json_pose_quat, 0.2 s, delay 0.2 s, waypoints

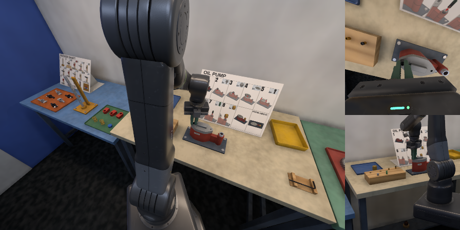R 336 -246 972, 0 0 -100, -28 -96 0, 8. Camera -90 -21 1477, 70 -18 -69, -25 -97 0
{"arm": {"position": [0.336, -0.246, 0.972], "rotation": [0.002, -0.990, 0.141, 0.000], "gripper": 0.008}}

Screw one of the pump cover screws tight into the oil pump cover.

{"arm": {"position": [0.337, -0.247, 0.972], "rotation": [0.002, -0.987, 0.160, 0.000], "gripper": 0.014}}
